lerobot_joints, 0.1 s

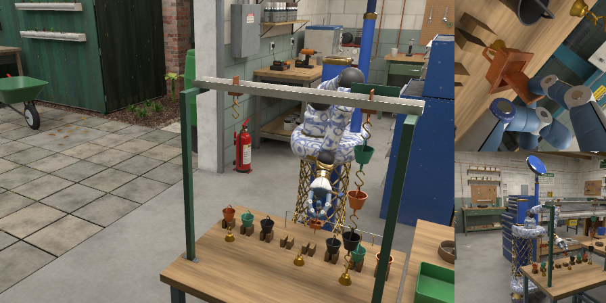R joints -38 58 -14 128 8 -53 15, 536 168 160, 76 16 -63, 61 16 77, 14, tips 0 28 101, 8 1 146, -8 2 146. Torso joints 571. Base. Camera 1788 507 910, -80 -47 -37, -51 86 0
{"j1.pos": -38.1, "j2.pos": 58.4, "j3.pos": -14.2, "j4.pos": 127.7, "j5.pos": 7.7, "j6.pos": -53.3, "j7.pos": 14.6, "grip.pos": 10, "thumb_x.pos": 0.0, "thumb_y.pos": 28.2, "thumb_z.pos": 101.4, "index_x.pos": 7.9, "index_y.pos": 1.3, "index_z.pos": 146.1, "middle_x.pos": -8.2, "middle_y.pos": 1.7, "middle_z.pos": 146.1, "t1.pos": 571.1, "forward.pos": 0.0, "left.pos": 0.0, "turn_left.pos": 0.0}

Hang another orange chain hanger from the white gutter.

{"j1.pos": -35.8, "j2.pos": 55.9, "j3.pos": -15.4, "j4.pos": 131.6, "j5.pos": -4.2, "j6.pos": -57.7, "j7.pos": 13.3, "grip.pos": 15, "thumb_x.pos": 0.0, "thumb_y.pos": 28.3, "thumb_z.pos": 102.0, "index_x.pos": -13.2, "index_y.pos": -2.6, "index_z.pos": 133.6, "middle_x.pos": 13.4, "middle_y.pos": -1.5, "middle_z.pos": 133.7, "t1.pos": 571.1, "forward.pos": 0.0, "left.pos": 0.0, "turn_left.pos": 0.0}
